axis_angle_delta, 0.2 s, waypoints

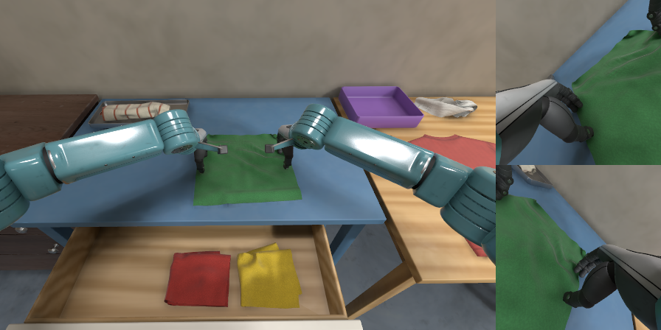R 653 -102 803, 4 0 -100, 100 9 4, 44, tips 15 17 124, 21 76 125, 4 76 125. L 637 129 803, 3 0 -100, -100 -8 -3, 44, tips 15 -18 125, 21 -76 125, 4 -76 125. Base. Head 0 47. Camera 186 0 1271, 68 0 -73, 0 -100 0

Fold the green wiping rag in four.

right position: 0.0 0.2 -0.7; rotation: 0.17 0.21 0.96 0.3; gripper: 4.4; thumb: 0.0 0.0 0.0; index: 0.0 0.0 0.0; middle: 0.0 0.0 0.0
left position: 0.0 0.1 -0.8; rotation: -0.96 -0.17 0.20 0.2; gripper: 4.3; thumb: 0.0 0.0 0.0; index: 0.0 0.0 0.0; middle: 0.0 0.0 0.0
base: 0.0 0.0 0.0
